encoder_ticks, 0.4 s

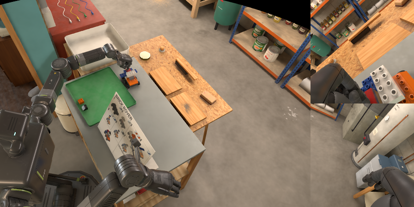R joints 128 20 -81 50 -97 94 -151, 603 -173 445, 0 0 -100, 100 0 0, 96, tips 15 -12 123, 21 106 124, 4 106 125, -13 107 122, -28 104 102. L joints 89 87 -81 62 86 -55 3, 437 733 102, 1 0 -100, -88 -47 -1, 0, tips 21 -44 80, 18 -46 124, 6 -43 74, -10 -40 66, -22 -39 60. Torso joints 247. Base. Camera 531 -422 1298, 6 58 -81, 100 -3 6
3509,2280,1127,2620,942,3119,335,96,15,-12,123,21,106,124,4,106,125,-13,107,122,-28,104,102,3061,3037,1123,2749,3032,1422,2085,0,21,-44,80,18,-46,124,6,-43,74,-10,-40,66,-22,-39,60,247,0,0,2048

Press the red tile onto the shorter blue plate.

3510,2283,1127,2621,942,3120,334,96,15,-12,123,21,106,124,4,106,125,-13,107,122,-28,104,102,3081,3036,1144,2751,3009,1380,2085,0,21,-44,80,17,-52,126,6,-43,74,-10,-40,67,-22,-39,60,247,0,0,2048
